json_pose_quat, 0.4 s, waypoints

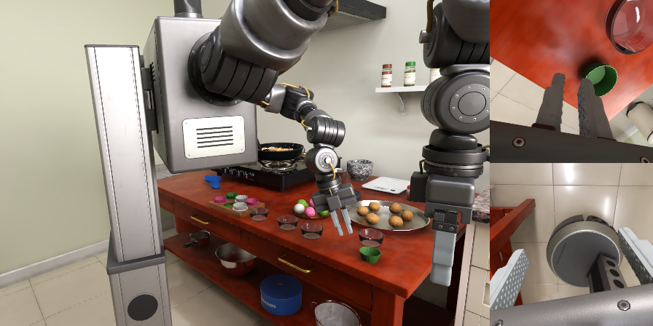R 281 -462 224, 1 1 -100, -82 -57 -1, 92. L 429 -77 73, 24 -21 -95, 77 -56 32, 16. Base. Camera -104 -727 451, 34 91 -21, 93 -36 -4
{"right": {"position": [0.281, -0.462, 0.224], "rotation": [0.004, -0.885, 0.465, -0.002], "gripper": 0.092}, "left": {"position": [0.429, -0.077, 0.073], "rotation": [0.152, 0.880, 0.446, 0.060], "gripper": 0.016}, "base": [0.000, 0.000, 0.000]}

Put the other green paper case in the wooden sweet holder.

{"right": {"rotation": [0.004, -0.885, 0.465, -0.004]}, "left": {"position": [0.438, -0.102, 0.070], "rotation": [0.159, 0.902, 0.396, 0.069]}}
